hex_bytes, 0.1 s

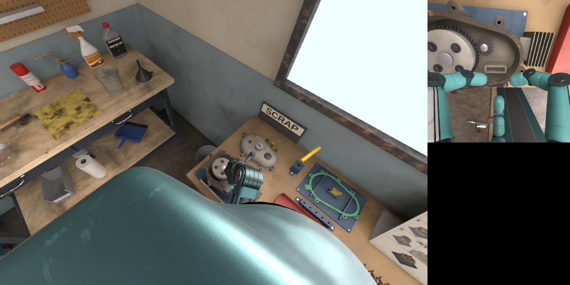R 95 728 239, 6 100 -1, 31 -3 -95, 40, tips 0 -29 137, 24 14 136, -25 14 136. Base. Camera 864, 0 86 52, 100 0 0

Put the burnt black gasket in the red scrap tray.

7637157F07F081F7C8D738007DA7FE80C8088117F680780C800800800
